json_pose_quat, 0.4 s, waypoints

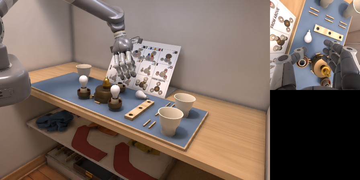R 635 112 144, 8 -41 -91, -80 -57 18, 52, tips 0 -39 176, 30 36 178, 0 37 178, -30 36 178. Base. Camera 77 -646 440, 57 73 -38, 80 -60 6
{"arm": {"position": [0.635, 0.112, 0.144], "rotation": [0.168, 0.876, -0.432, 0.131], "gripper": 0.052, "thumb": [0.000, -0.039, 0.176], "index": [0.030, 0.036, 0.178], "middle": [0.000, 0.037, 0.178], "ring": [-0.030, 0.036, 0.178]}, "base": [0.000, 0.000, 0.000]}

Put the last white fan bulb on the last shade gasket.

{"arm": {"position": [0.678, 0.087, 0.100], "rotation": [0.201, 0.873, -0.413, 0.168], "thumb": [0.000, -0.038, 0.176], "ring": [-0.030, 0.037, 0.178]}}
